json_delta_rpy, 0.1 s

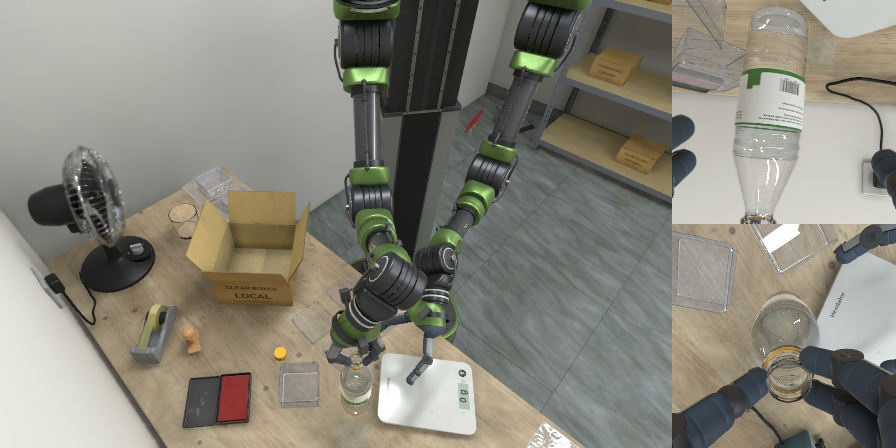R 659 -341 1076, 0 3 -100, -18 98 3, 17, tips 0 -16 144, 12 18 147, -12 18 146. L 627 -254 994, 44 -76 -47, 87 50 0, 109, tips 0 64 145, 12 -62 147, -12 -62 147. Camera 1039 -433 1867, -68 10 -72, 15 99 -1

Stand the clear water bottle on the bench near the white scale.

{"right": {"grip": 0.02}, "left": {"grip": 0.87}}
